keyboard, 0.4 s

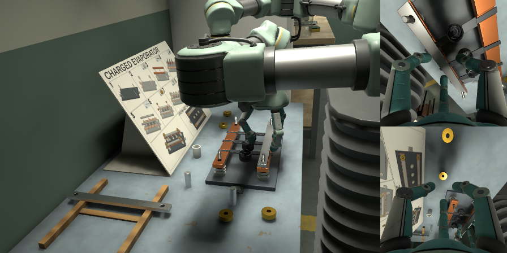R 76 324 994, 0 100 0, 81 0 -59, 40, tips 0 -28 147, 25 14 147, -24 14 147. L 162 370 752, 0 100 0, -96 0 30, 57, tips 0 36 147, 32 -18 147, -32 -17 147. Base. Camera 1289, -3 39 92, 100 8 0

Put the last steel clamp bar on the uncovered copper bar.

L> d2 s1 index 0 -1 0 middle 1 -2 0
